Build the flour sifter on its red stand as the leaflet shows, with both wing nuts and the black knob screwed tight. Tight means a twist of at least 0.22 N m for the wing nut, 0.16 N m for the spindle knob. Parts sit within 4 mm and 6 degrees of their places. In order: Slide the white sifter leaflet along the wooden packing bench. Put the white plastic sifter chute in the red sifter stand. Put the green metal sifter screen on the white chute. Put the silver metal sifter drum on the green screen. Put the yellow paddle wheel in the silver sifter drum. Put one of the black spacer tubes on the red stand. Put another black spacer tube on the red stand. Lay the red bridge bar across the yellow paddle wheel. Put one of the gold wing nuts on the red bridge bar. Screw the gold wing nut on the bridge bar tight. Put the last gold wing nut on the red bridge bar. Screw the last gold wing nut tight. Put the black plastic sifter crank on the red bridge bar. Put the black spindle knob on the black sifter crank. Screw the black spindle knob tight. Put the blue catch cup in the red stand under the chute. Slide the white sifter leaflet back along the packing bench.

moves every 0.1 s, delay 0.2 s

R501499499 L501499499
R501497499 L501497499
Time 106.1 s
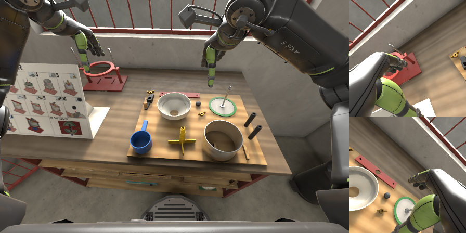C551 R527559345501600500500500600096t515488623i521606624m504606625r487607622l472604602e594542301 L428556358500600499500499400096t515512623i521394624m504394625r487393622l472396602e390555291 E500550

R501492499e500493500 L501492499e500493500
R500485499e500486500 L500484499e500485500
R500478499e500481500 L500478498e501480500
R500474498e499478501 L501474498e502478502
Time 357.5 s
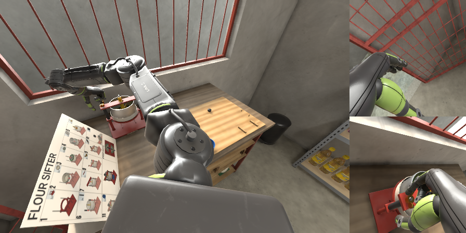C543 R398604388500600500525500597028t515516625i516576626m506544574r490540566l478539559e468545352 L399557156500600500600500502096t515512623i521394624m504394625r487393622l472396602e453554102 E419542

R510498484
R502498482
R494499483i500496500
R488499486i501496499
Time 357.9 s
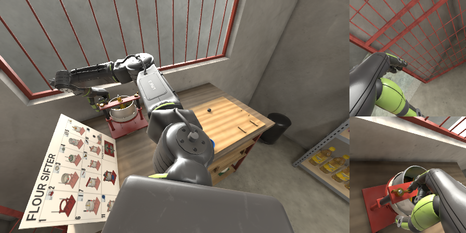C543 R403604383500600500525500597031t515517625i514582626m506544574r490540566l478539559e473544355 L399557156499600500600501502096t515512623i521394624m504394625r487393622l472396602e453554101 E419542

R485499492
R485499499i501498500
R486499505
R490499506
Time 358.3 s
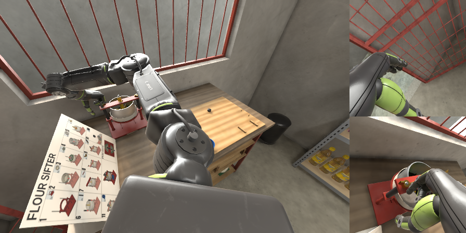C543 R398604379500600500525500597029t515516625i515578625m506544574r490540566l478539559e467544352 L398557156500600500600500502096t515512623i521394624m504394625r487393622l472396602e453554102 E419542

hold
R499499501
hold
R500500501
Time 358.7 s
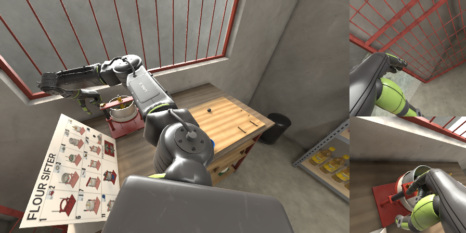C543 R394604381500600500525500597029t515516625i515577625m506544574r490540566l478539559e464544351 L399557156499600500600501502096t515512623i521394624m504394625r487393622l472396602e453554102 E419542

Ri500501500
R500500505
R499500512
R501500516i501502500
R506500517i501503500
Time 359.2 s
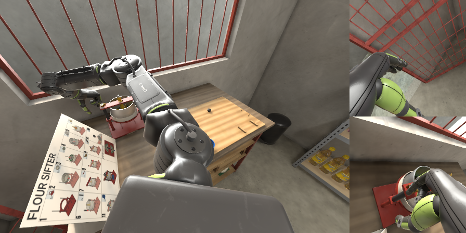C543 R394604382500600500525500597028t515516625i515576625m506544574r490540566l478539559e463545351 L398557156499600500600501502096t515512623i521394624m504394625r487393622l472396602e453554102 E419542

R513500514i500504500
R518500510i500505500
R522499503500493500500i499505500
R525499495500480500500e542498517
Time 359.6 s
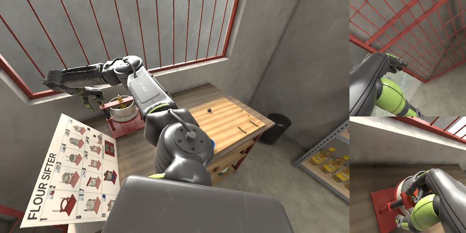C543 R397605388500600500525500597028t515516625i516576625m506544574r490540566l478539559e468545353 L399557156500600500600500502096t515512623i521394624m504394625r487393622l472396602e453554102 E419542

R524498489500468500500
R521499484499461500500i499500500
R514499484499458500500i499497500
R505499486500457500500i500495500
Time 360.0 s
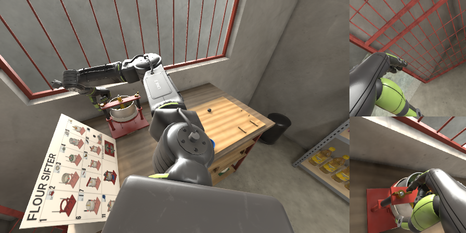C543 R405605386500600501498499600031t515516625i515582625m506544574r490540566l478539559e482545358 L399557156499600500600501502096t515512623i521394624m504394625r487393622l472396602e453554101 E419542

R498499491500457500500i500494500
R493499497499457500500i501493500
R491499504499459500500
R491499510499462500500i502496501
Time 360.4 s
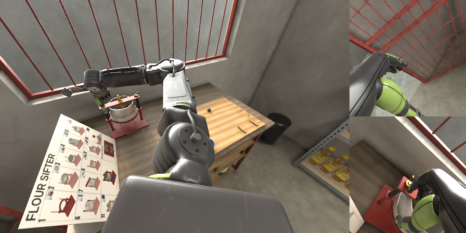C543 R407605381501600500433500575031t515516625i513580625m506544574r490540566l478539559e500552361 L398557156499600500600501502096t515512623i521394624m504394625r487393622l472396602e452554101 E419542

R493500515500465500500
R495501519500467500500
R497500520500469500500i500503500e481494498
R498494512500479501500i500505500
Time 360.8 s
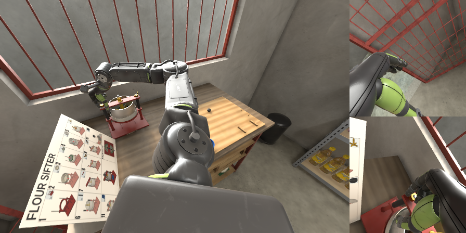C543 R403605386500600500404500529027t515516625i516572626m506544574r490540566l478539559e498552362 L398557156499600500600501502096t515512623i521394624m504394625r487393622l472396602e452554102 E419542

R500487503500491501500t500505500i499499500
R501488498500493500500t500503500
R499491499500488500500t501506499i500492499m500500499r500500499l500500499
R497496500500483499500t501510498i501487497m500500497r500500497l501500497
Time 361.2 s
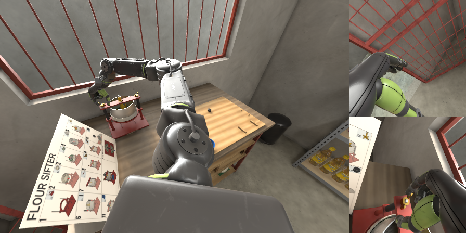C543 R403602390500600500400500504026t515519625i516575626m506544574r490540566l478539559e495550361 L398557156500600500600500502096t515512623i521394624m504394625r487393622l472396602e453554101 E419542

R495499501500482499500t501512498i501487497
R496499501500484500500t499502501i499498501m500500501r500500501l500500501
R497499500500487501500t499500501m500500503
R500498499500492501500t499496501i499504501
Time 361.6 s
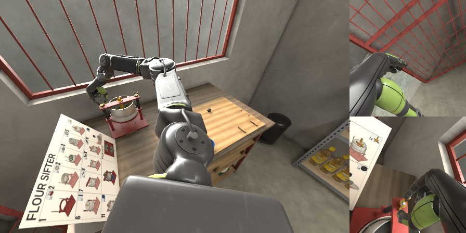C543 R401601391500600500402500480008t516529623i516561623m506544571r490540563l479539557e486550359 L398557156499600500600501502096t515512623i521394624m504394625r487393622l472396602e452554101 E419542

R501498499t500505499i500495499m501500500
Rt500502500i500499500m500500501
Ri500501500m500500501
R500499499501499499500m500500501
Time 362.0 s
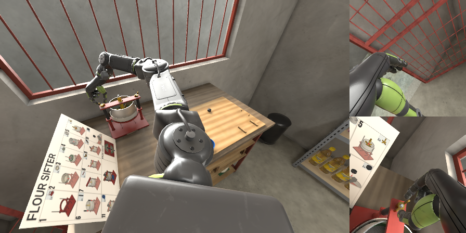C543 R400601391499600500405499470010t515529624i515563625m506543574r490540566l478539559e484550359 L399557156499600500600501502096t515512623i521394624m504394625r487393622l472396602e453554101 E419542

R499501501501491499500
R498503502500483499500m500500499
R499505501500486500500
R500507499500494500500
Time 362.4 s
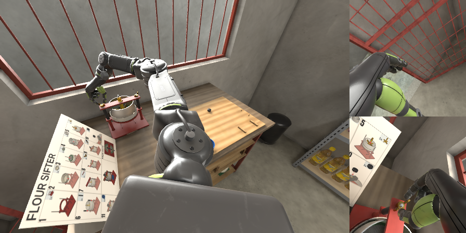C543 R400601392500600500407501462011t515529624i516565625m507543575r490540566l478539559e476551357 L398557156499600500600501502096t515512623i521394624m504394625r487393622l472396602e452554101 E419542

R502506500
R502505500500501500500
R502503499501512500500
R502501499501525500500e536492512
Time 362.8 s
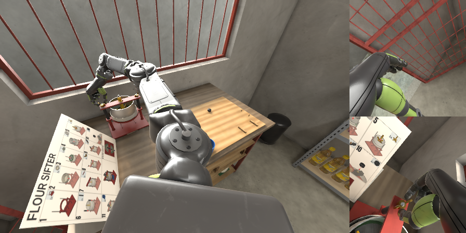C543 R400605392501600500411501454011t515529624i516565625m506544574r490540566l478539559e474553356 L399557156499600500600501502096t515512623i521394624m504394625r487393622l472396602e453554101 E419542

R502499499500531500500
R502499499500533500500
R502499499501535500500i499499500
R502498499501536501500
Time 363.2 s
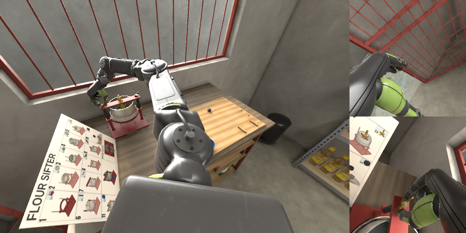C543 R400606392501600500402501482011t515529624i516566625m506544574r490540566l478539559e485550359 L399557156499600500600501502096t515512623i521394624m504394625r487393622l472396602e453554101 E419542

R501498499501536501500
R501499499500537501500
R502499500500538501500i499498500
R502498500501541500500i500498500e490500499
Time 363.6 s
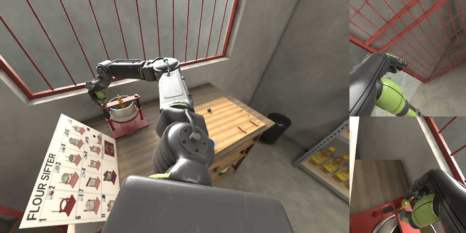C543 R400606392501600501406501533011t515529624i515566625m506543574r490540566l478539559e494549361 L398557156500600500600500502096t515512623i521394624m504394625r487393622l472396602e453554101 E419542

R501498499501543500500
R500499499501544500500
R500498499501544500500i500497499
R500498499501542500500
